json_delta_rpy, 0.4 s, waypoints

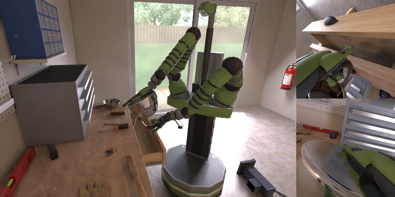R 572 -220 139, 28 17 -94, 60 -80 3, 31, tips 62 122 84, 27 162 112, 4 174 119. L 601 -169 68, 80 -59 6, 45 67 60, 0, tips 79 -110 90, 22 -38 67, 4 -40 62. Camera 1409 325 584, -80 -49 -35, -53 85 1

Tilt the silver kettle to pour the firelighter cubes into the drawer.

{"right": {"position": {"x": 1.3, "y": 3.3, "z": -6.2}, "rotation": {"roll": -3.4, "pitch": -1.1, "yaw": -0.5}, "thumb": {"thumb_x": 0.5, "thumb_y": -0.4, "thumb_z": 0.8}, "index": {"index_x": 0.2, "index_y": -0.5, "index_z": 0.2}, "middle": {"middle_x": 0.1, "middle_y": -0.6, "middle_z": -0.2}}, "left": {"position": {"x": -0.2, "y": -8.2, "z": 8.6}, "rotation": {"roll": 0.2, "pitch": 1.5, "yaw": 1.8}, "thumb": {"thumb_x": -5.5, "thumb_y": -2.2, "thumb_z": 1.0}, "index": {"index_x": 0.3, "index_y": -1.4, "index_z": -4.0}, "middle": {"middle_x": 0.3, "middle_y": -2.1, "middle_z": -4.9}}}
